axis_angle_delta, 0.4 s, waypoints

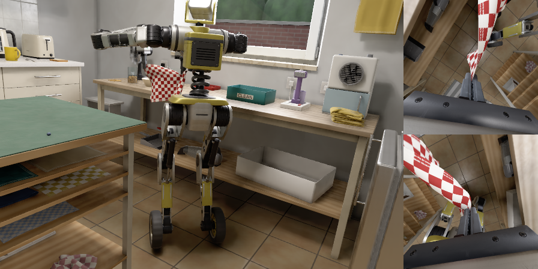R 254 26 967, 0 0 -100, 57 -82 0, 2. L 354 242 977, -4 -10 -99, -92 39 0, 2. Base. Camera -1525 376 1121, 93 -26 -28, -24 -97 8

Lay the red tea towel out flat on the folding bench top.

right position: -0.1 0.0 0.0; rotation: -0.70 -0.43 0.57 0.1; gripper: 0.3
left position: -0.1 0.0 0.0; gripper: 0.0
base: 2.5 0.1 5.6
